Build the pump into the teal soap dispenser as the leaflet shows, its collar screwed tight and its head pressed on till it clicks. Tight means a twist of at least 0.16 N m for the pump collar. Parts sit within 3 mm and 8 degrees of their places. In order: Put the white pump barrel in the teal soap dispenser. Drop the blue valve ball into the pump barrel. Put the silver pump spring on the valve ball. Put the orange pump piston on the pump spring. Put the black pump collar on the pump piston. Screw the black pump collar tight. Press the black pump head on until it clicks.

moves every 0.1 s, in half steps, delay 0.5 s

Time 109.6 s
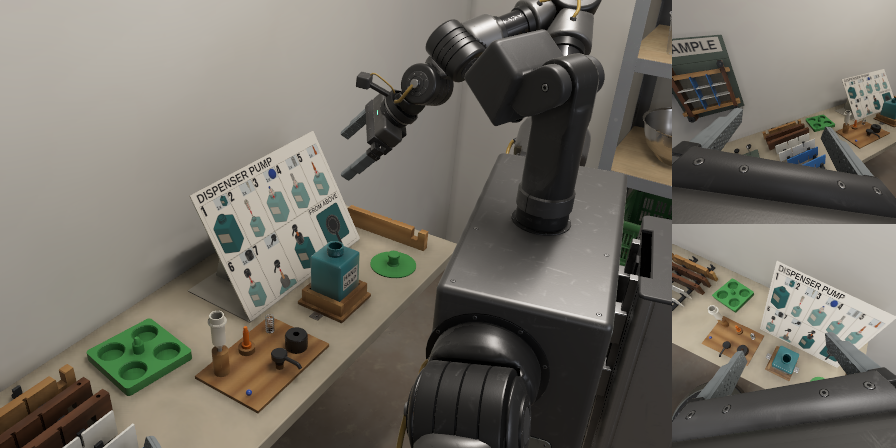C530 R508649564435573520499473596110e607579575 L441648381444507582578536551110e518688305

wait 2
R501500504498502501500
R504502510494506502500
R506504519491510505500
R509508526487514506500e526532512
R511514531482516507500e530542514
R510520533478520508500e531552518
R510526533477522510500e532568522
R508534533472522511500e531580523
R502544527467522510500e525590526
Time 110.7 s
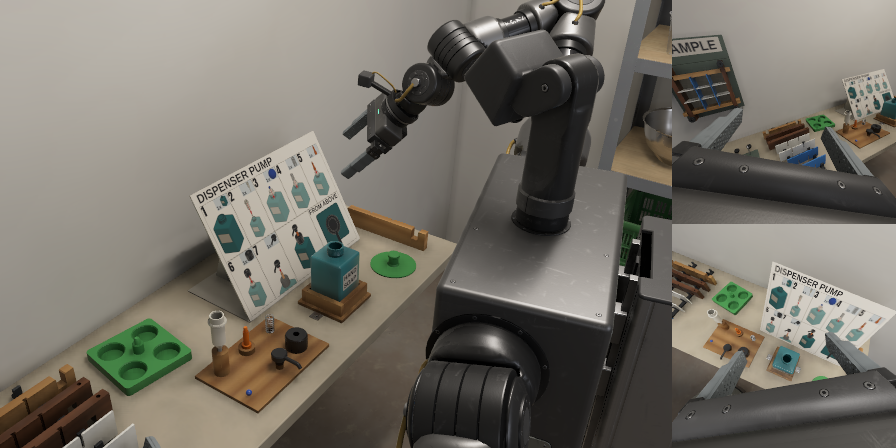C530 R509650567434572519505479598110e610583577 L441648381444507582578536551110e518688305

R493552519463520509500e515594527
R484560509460518508500e498602525
R472566495458516507500e487614527
R458570479458512507500e470618529
R445574461459506504500e451618526
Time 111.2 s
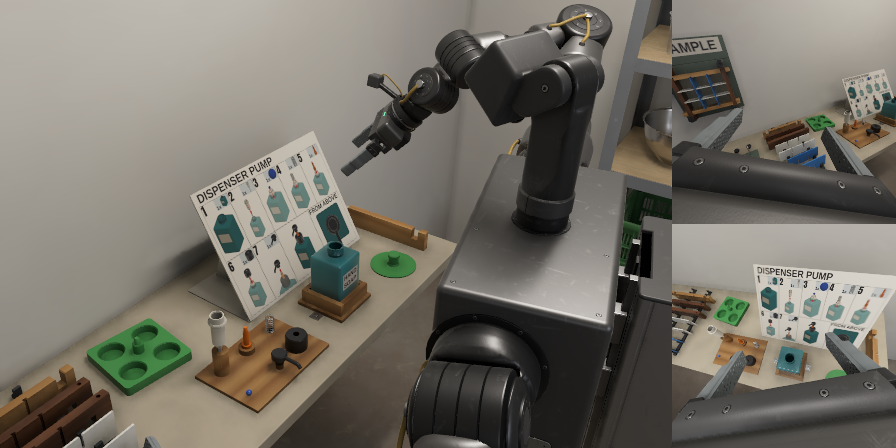C530 R511657574431571515523502597110e618600582 L441648381444507582578536551110e518688305

R432572440459502501500e430608523
R421570421459496498500e409600518
R409558404464490495500e384586513
R409552391469484492500e376570507
R407542377475480490500e360550500
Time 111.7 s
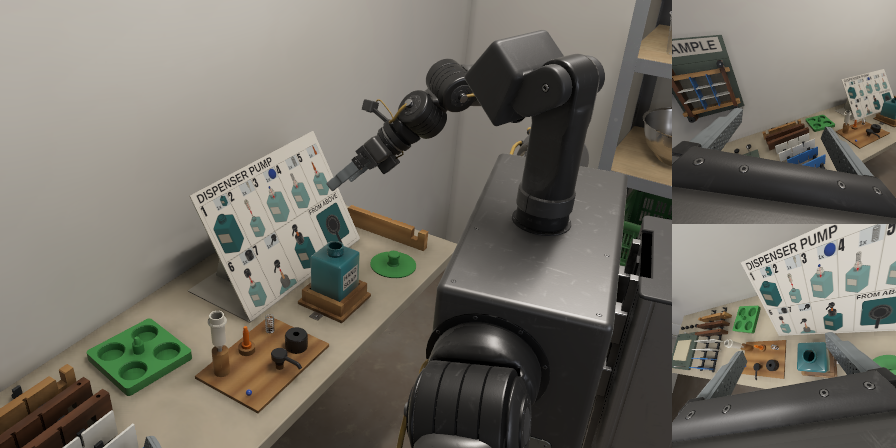C530 R503673572428569499533536587110e613627589 L442648381444507582578536551110e518688305

R411536370482478489500e349526491
R416526369491476487500e347502485
R425520374498476486500e345484473
R438514382507476483500e348466465
R448512397514476485500e357446457
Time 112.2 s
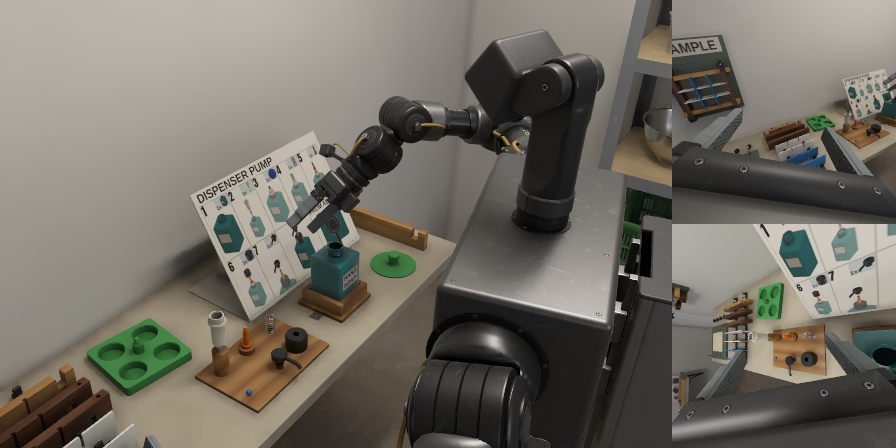C530 R482687549433568472528559576110e585647591 L441648381443507582578536551110e518688305

R455508412521478487500e372432452
R461508431526482488500e381420445
R465502448531484489500e394414438 Le499502498
R468502469533488490500e407414435
R470494484534490494500e425408435
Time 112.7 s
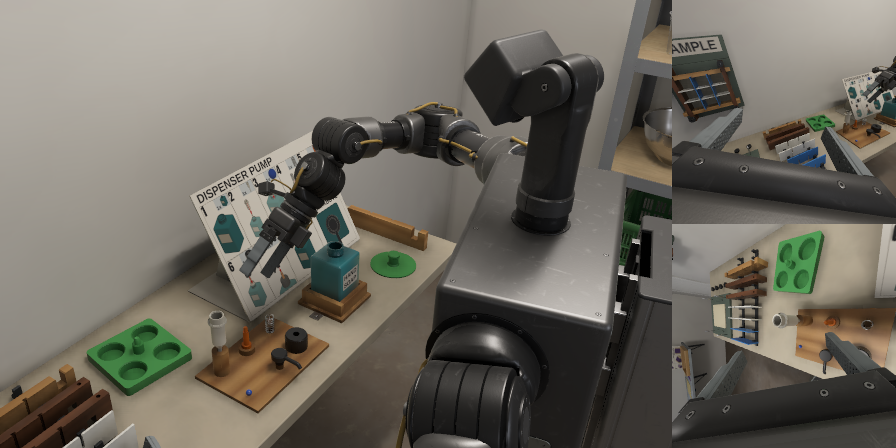C530 R464692519449576460519556581110e548642585 L441648381443507582578536551110e518688305

R475494498534494497500e438410435
R477490510533496498500e449418435
R473480515531498499500e460426442
R477482520528500499500e468440448
R481482521525500502500e478448456
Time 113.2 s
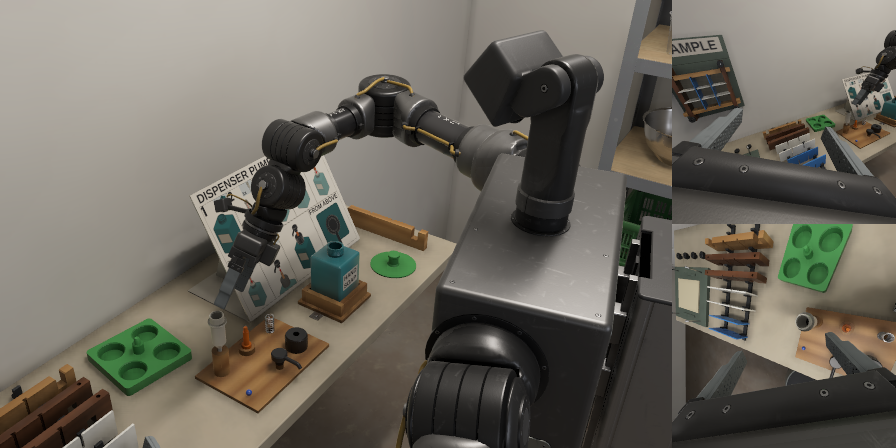C530 R456693507461588475512532594110e523622570 L441647381443507582578536551110e518688305

R484482519521500503500e484456463
R489486515515502503500e488464468
R492490509510502499500
hold
hold
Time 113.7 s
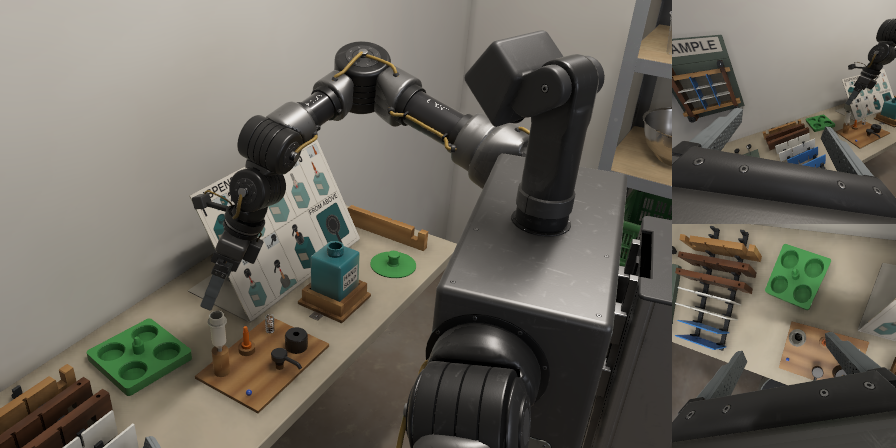C530 R450690511461592497511508599110e514605557 L441648381443507582578536551110e518688305

hold
R501518502501500502460
R501538502501500502460
R501556502500500500460
R500562503498500501460
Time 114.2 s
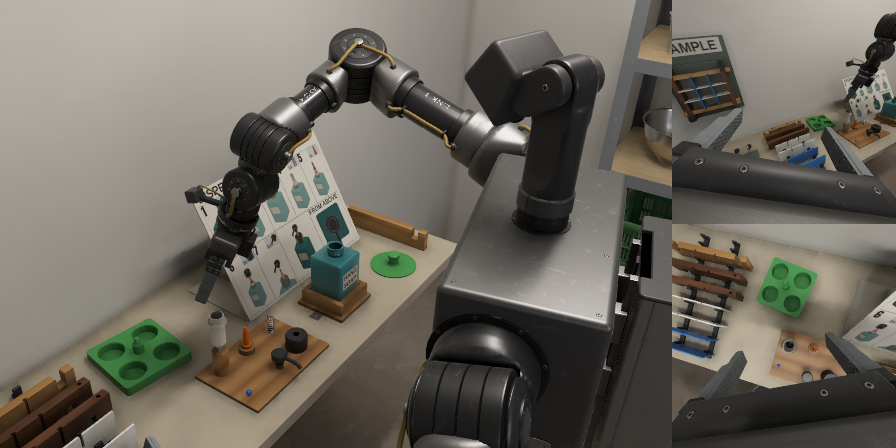C530 R448688513461592504511500599110e513600552 L441648381443507582578536551110e518688305

R501564502498500501467
R503562503500500500500
R500552500
R500542500
R500528500
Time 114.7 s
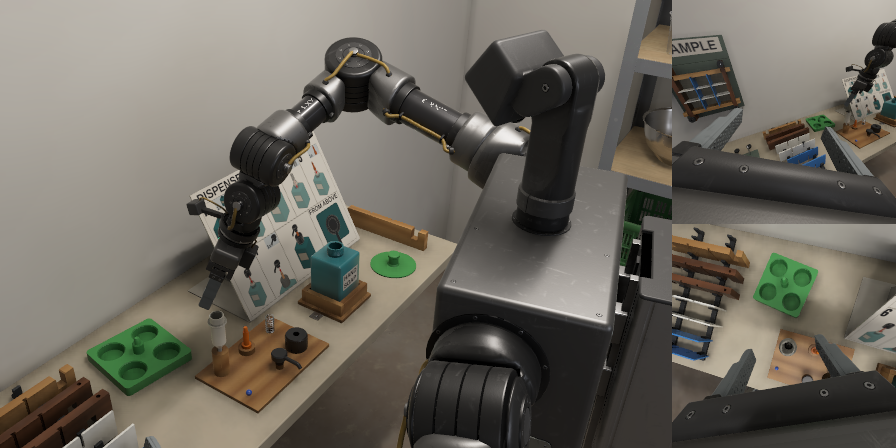C530 R448697513461592504511500599070e511607553 L441648381443507582578536551110e518688305

R500514500
hold
hold
hold
R500500500500500500472
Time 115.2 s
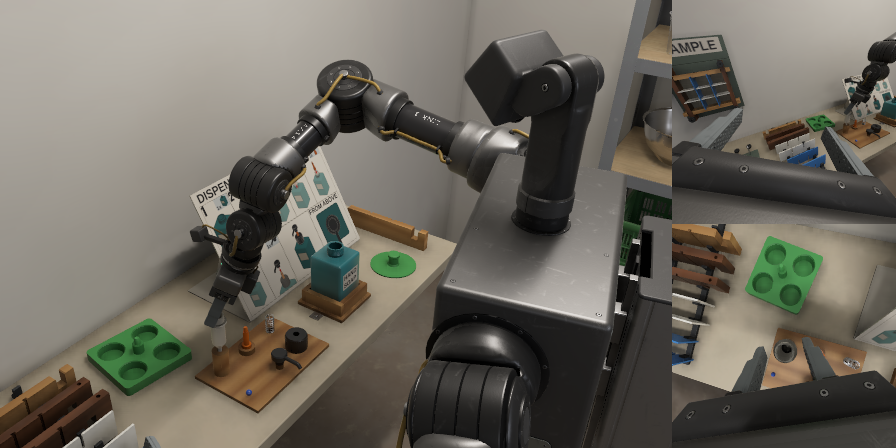C530 R448709513461592505511500599050e509615553 L441648381443507582578536551110e518688305

hold
hold
hold
hold
hold
R501486502
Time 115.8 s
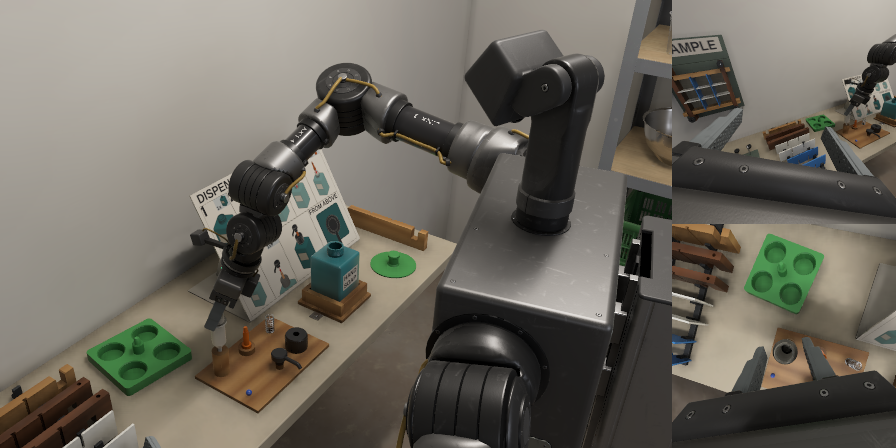C530 R448709513461592504511500599036e509616553 L441648381444507582578536551110e518688305

R501460502e506464498
R500434500500502500500
R502416499500504500500
R511416509500510500500
R525426529500514500500
R543442553500520500500
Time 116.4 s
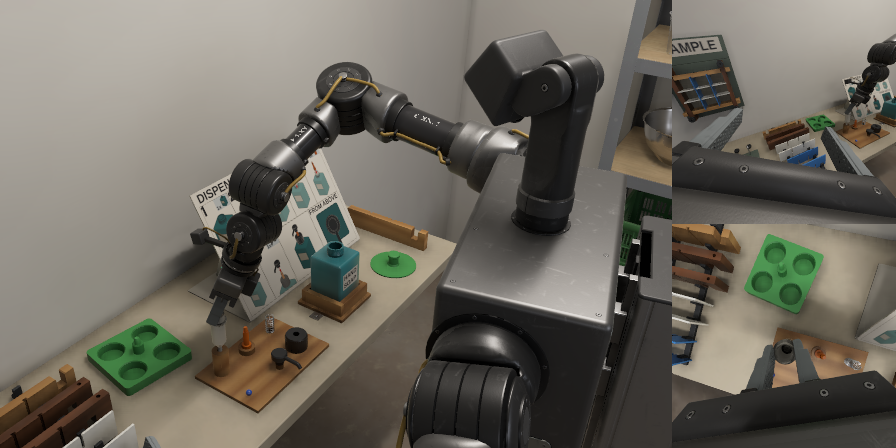C530 R448706514461592504511500599026e509613553 L441648381444507582578536551110e518688305

R562450571500522500500
R575454583500524500500
R580456589500524500500e579464558
R580462589500526497500
R580466589500526497500
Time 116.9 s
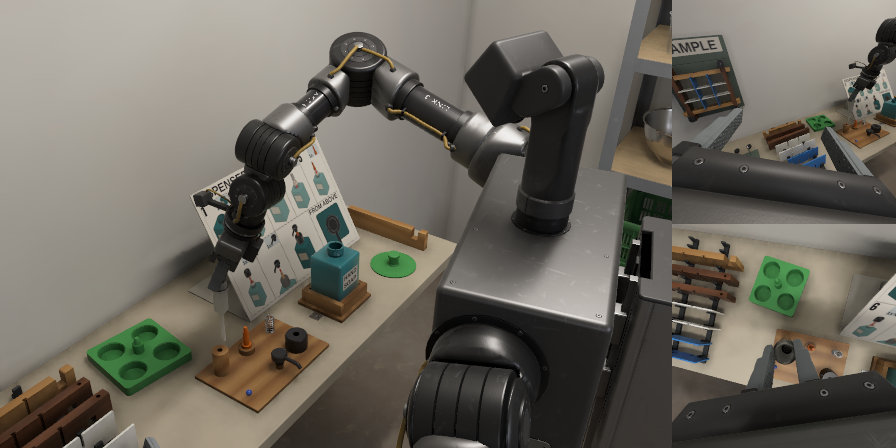C530 R453688518461592508520500598026e516601556 L441648381444507582578536551110e518688305

R580470589500526497500
R581470591500524500500
R581472591500524500500e599492547
R583474592500526500500e601486537
R583478590502526499500e603482530
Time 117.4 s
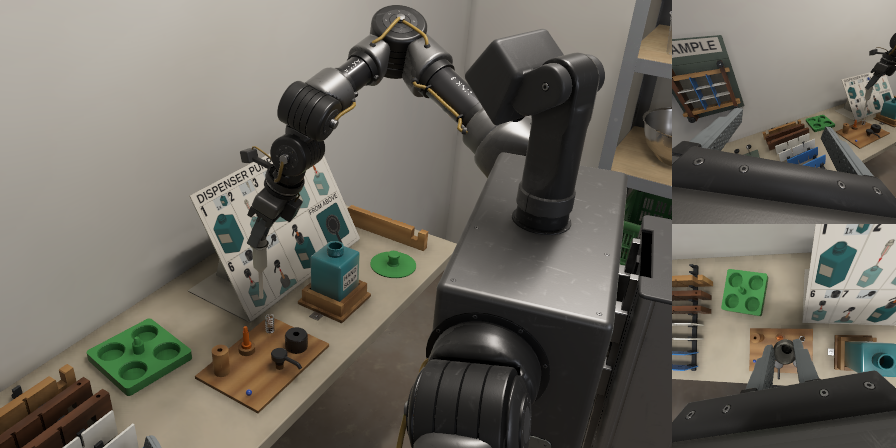C530 R471678539463592516540500592026e535593570 L442648381444507582578536551110e518688305

R584482591502526499500e603500530
R574492582502522499500e589518529
R559504568500518500500e572526525
R538512544500512500500
R520510523502508499500
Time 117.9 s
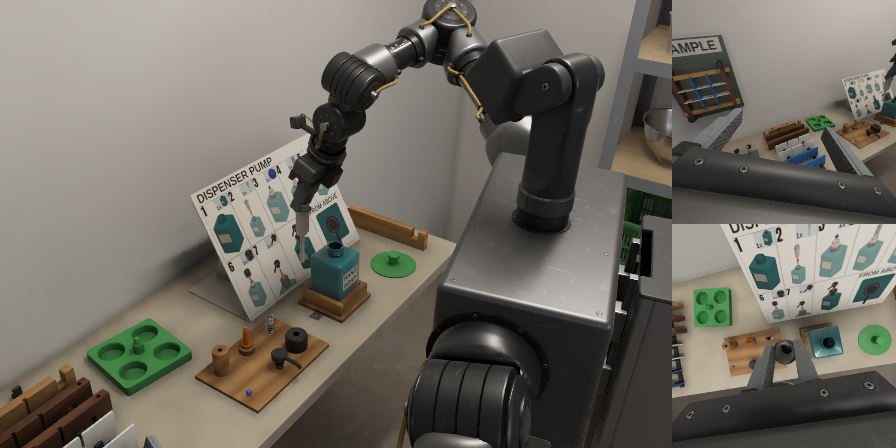C530 R491671561467592523558501581026e559591581 L442648381444507582578536551110e518688305

R504504505
hold
hold
hold
hold
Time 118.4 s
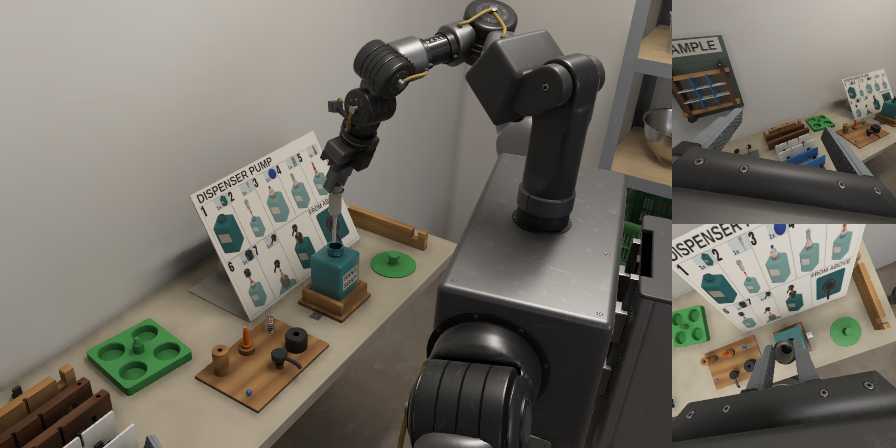C530 R504672575471592527569501573026e574595586 L442647381444507582578536551110e518688305

hold
R500524500
R500550500
R501578502
R501588502
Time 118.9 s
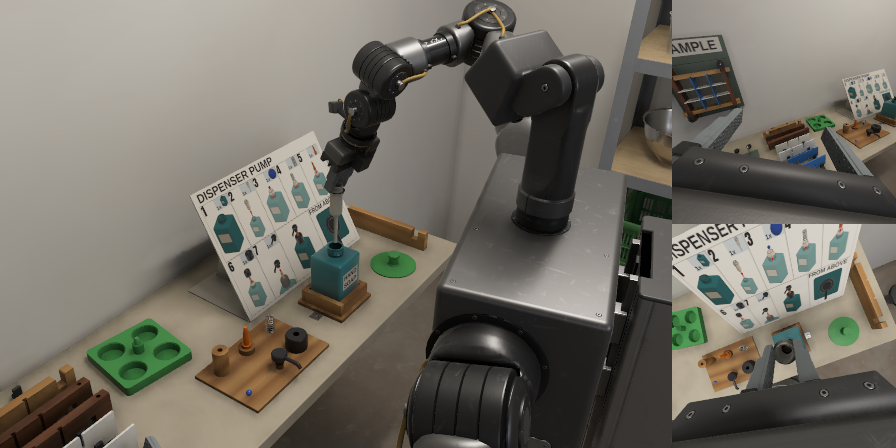C530 R504672575471592528569500572026e574595586 L442648381444507582578536551110e518688305

R500580500
R500564500
R502554499
R502556499
R502554499
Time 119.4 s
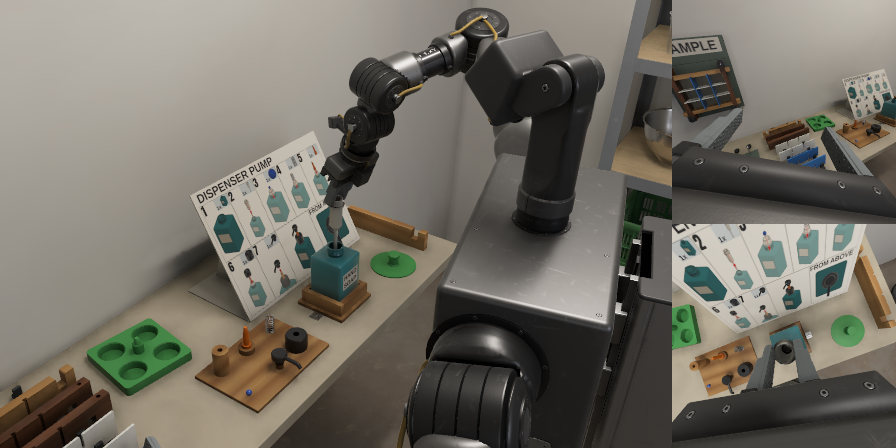C530 R504685575472592528569500572026e571602588 L441648381443507582578536551110e518688305

R500548500e492538507
R500536500e501532507
R500526500e502528506
R502514499
hold
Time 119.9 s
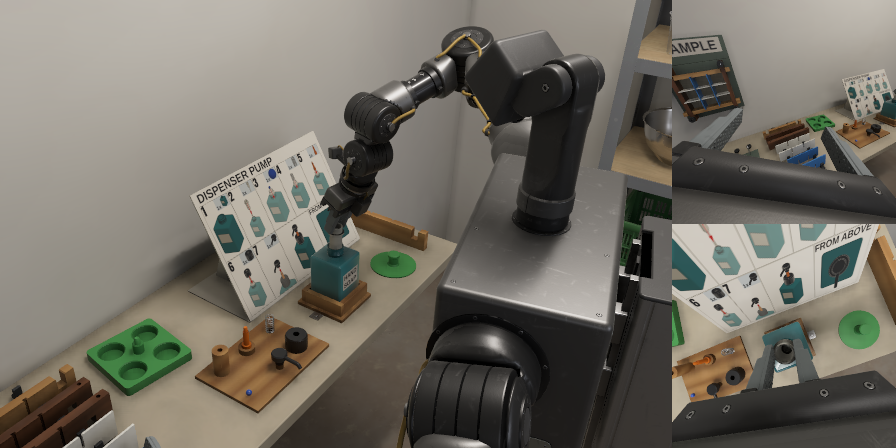C530 R504700575471592528569500572026e567610589 L442648381443507582578536551110e518688305

hold
R500500500499500498514
hold
hold
hold
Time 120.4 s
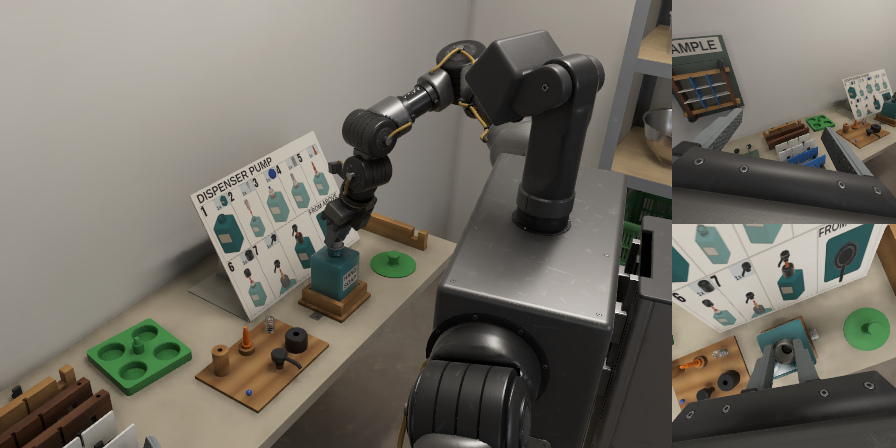C530 R504705575471592528569500572026e567616590 L441648381444507582578536551110e518688305

hold
hold
R500496500
R499478498500496500500
R494460490500492500500
R477456459500486500500
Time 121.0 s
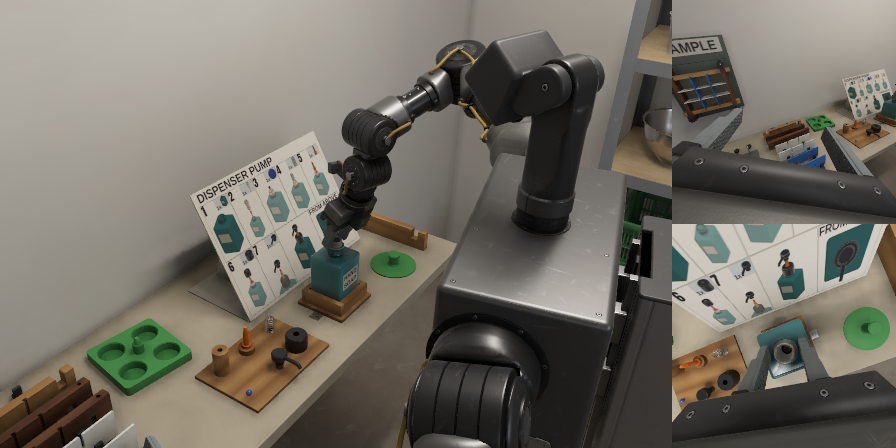C530 R504705575472592527569500572040e567615590 L441648381443507582578536551110e518688305

R461468425500480500500
R447490403500476500500e406474468
R442508394500474500500e395482461
R440520391500474500500e390490455
R444526392500474500500
R445530394498474501500
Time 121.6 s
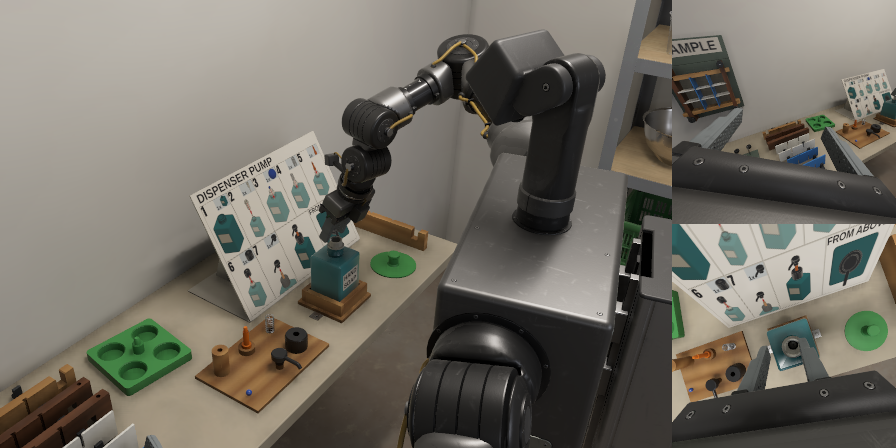C530 R500698568469592525562500578040e562611588 L442647381443507582578536551110e518688305

R445534394498474501500
R447538395500474500500
R447542395500474500500e410528433
R449548399499474498500e421538436
R449550401498474501500e431544438
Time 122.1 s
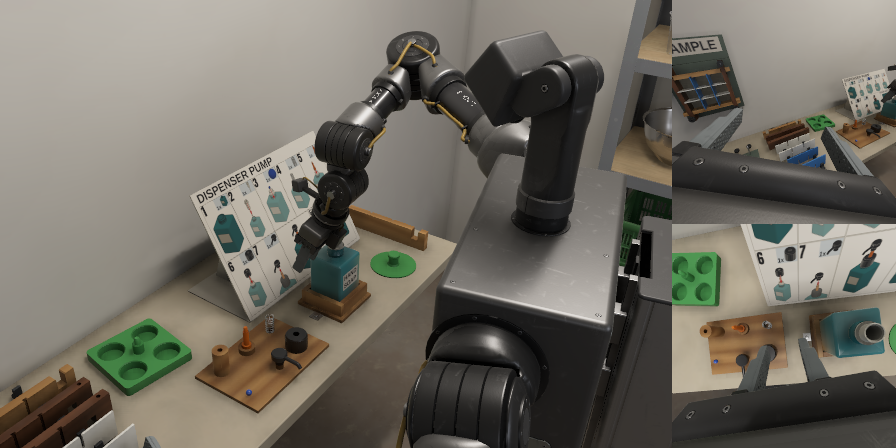C530 R486702542465592518544500590040e536610577 L441648381443507582578536551110e517688305

R450556403498472501500e436554439
R453564409500472500500e442556436
R456574416500474500500e453568443
R463580429500476500500e465570454
R477572452498480501500e484564472
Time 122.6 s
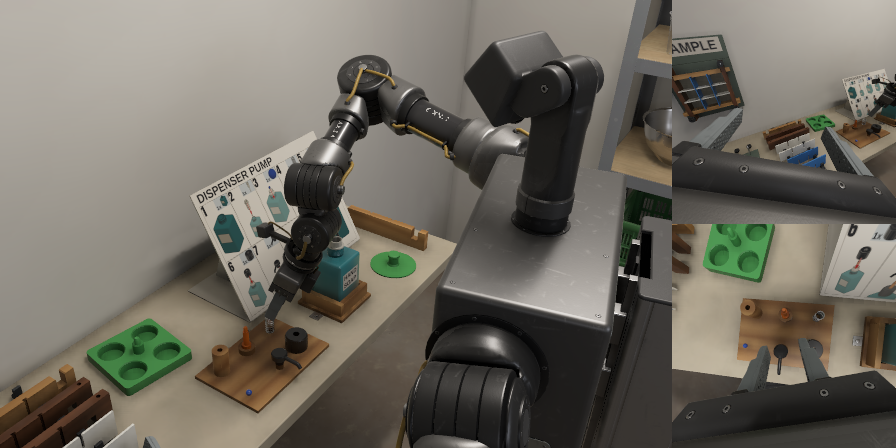C530 R473713517462592509524500597040e515618561 L441648381443507582578536551110e518688305

R488558476498486501500e494544490
R498534494498492501500e502526499
Re503510503
hold
R501500502
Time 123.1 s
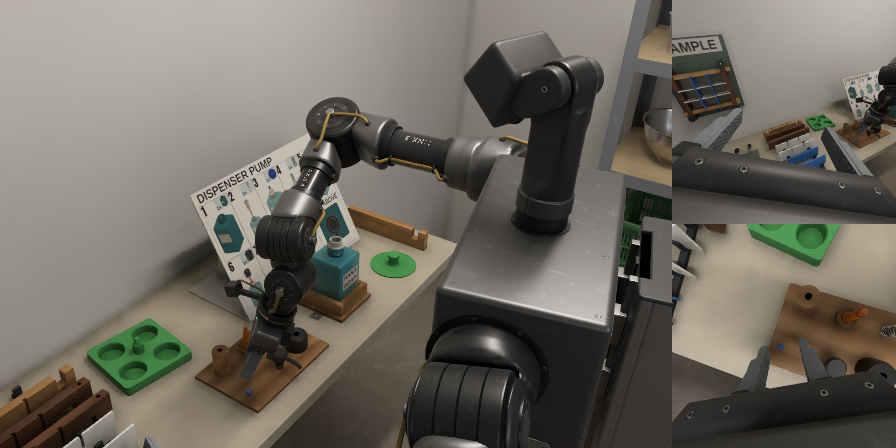C530 R463730498462592501503500600040e504633548 L441648381443507582578536551110e518688305

hold
R500508503500500500494
R500518503
R500526503
R501528502
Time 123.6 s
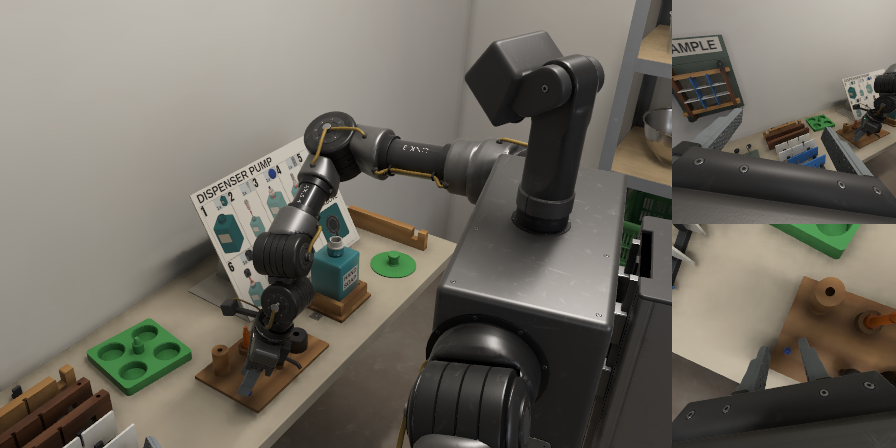C530 R463735497461592499499500600040e505637548 L441648381443507582578536551110e517688305

R501522502
R501514502
R500506500
hold
hold
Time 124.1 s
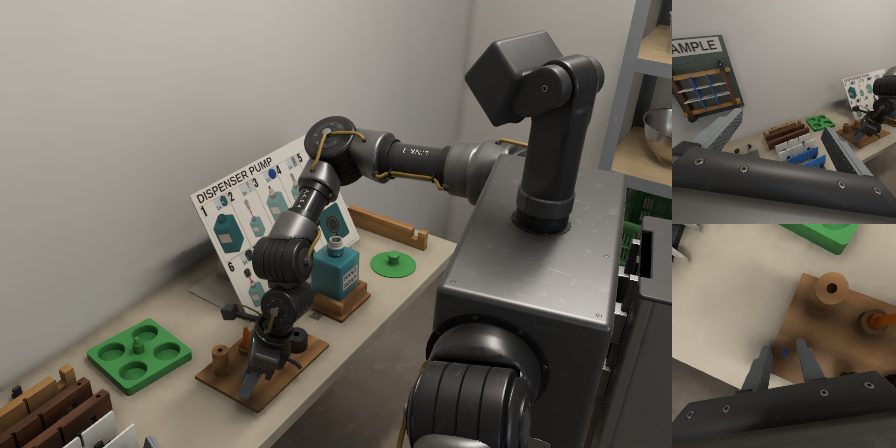C530 R463739497461592499499500600034e505640548 L441648381443507582578536551110e517688305

hold
R500500500500500500474
hold
hold
hold
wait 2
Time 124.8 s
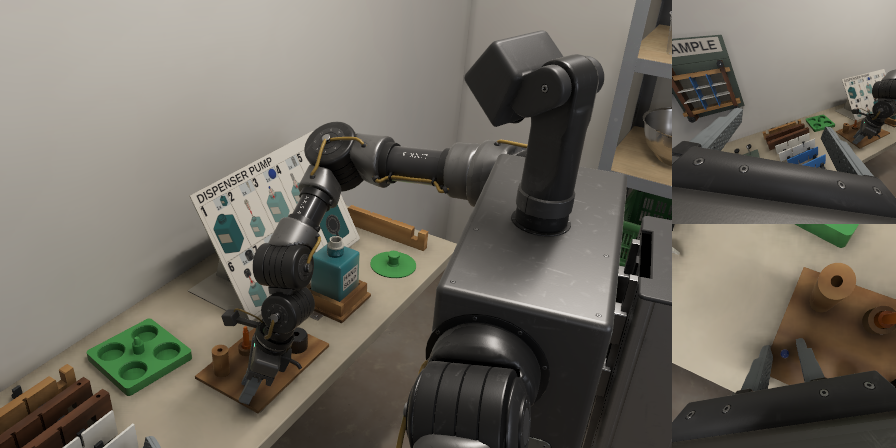C530 R463741498461592499499500600034e505642548 L441648381444507582578536551110e517688305

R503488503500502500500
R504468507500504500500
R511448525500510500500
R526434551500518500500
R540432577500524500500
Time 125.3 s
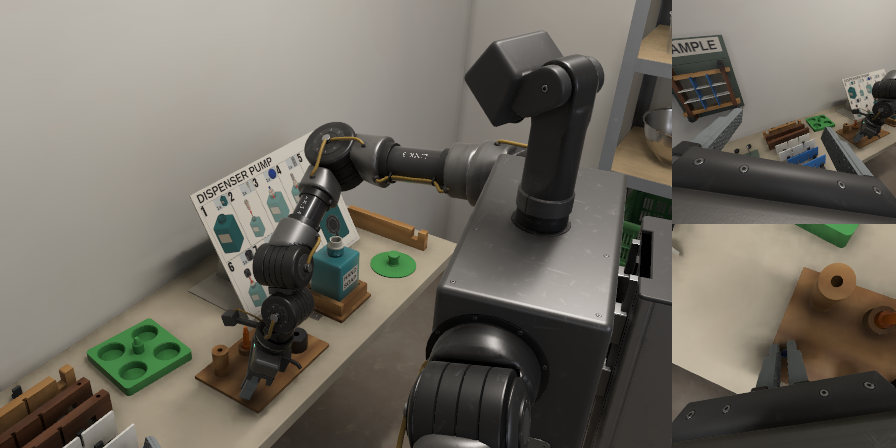C530 R463741498461592500499500600011e505642548 L441648381444507582578536551110e517688305

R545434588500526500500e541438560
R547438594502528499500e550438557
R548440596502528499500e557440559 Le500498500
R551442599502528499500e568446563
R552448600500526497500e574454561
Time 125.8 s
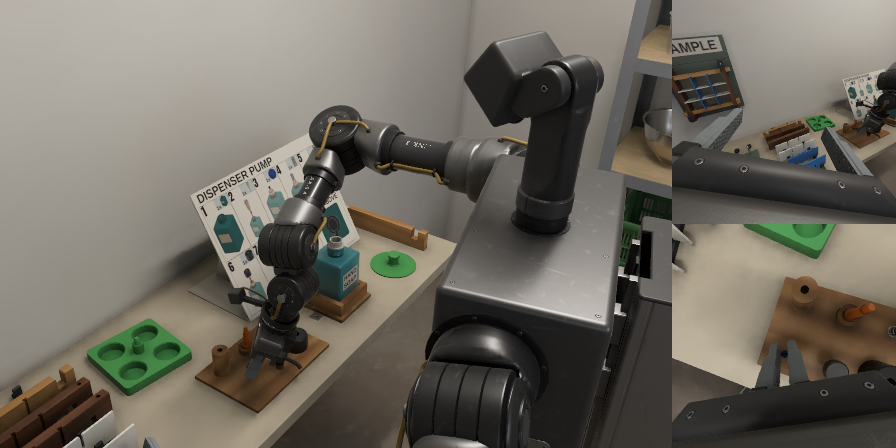C530 R467729506461592503510501600012e509633555 L441648381444507582578536551110e517689305

R550444600500526497500e582452561
R551448599499526498500e585460556
R554450599500526500500e595464555
R554452602502528499500
R554458602502528499500
